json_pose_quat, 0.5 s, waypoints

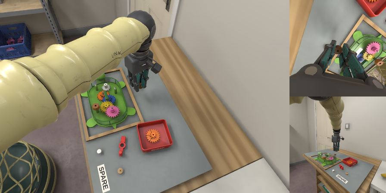R 870 -196 104, 1 0 -100, -99 -13 -1, 21. Camera 668 -559 594, 32 49 -81, 88 -48 6
{"arm": {"position": [0.870, -0.196, 0.104], "rotation": [0.005, -0.750, 0.661, -0.004], "gripper": 0.021}}

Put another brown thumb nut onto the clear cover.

{"arm": {"position": [0.832, -0.172, 0.109], "rotation": [0.003, -0.968, 0.250, -0.003], "gripper": 0.000}}
